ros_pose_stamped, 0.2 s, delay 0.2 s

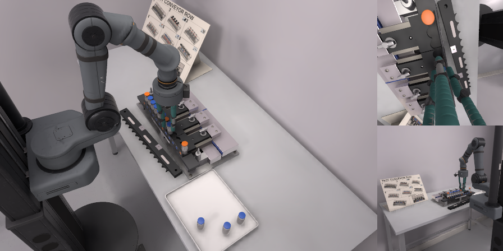R 441 19 939, 0 0 -100, -79 -61 0, 30. Base. Camera 209 -660 1746, 27 60 -75, 92 -40 1
pose: {position: {x: 0.4407, y: 0.0189, z: 0.9386}, orientation: {x: 0.898, y: -0.439, z: 0.000, w: 0.001}}
gripper: {position: 0.0299}
base: {forward: 0.0000, left: 0.0000, turn_left: 0.000}

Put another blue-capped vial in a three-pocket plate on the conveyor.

pose: {position: {x: 0.4399, y: 0.0084, z: 0.9574}, orientation: {x: 0.898, y: -0.439, z: 0.000, w: 0.000}}
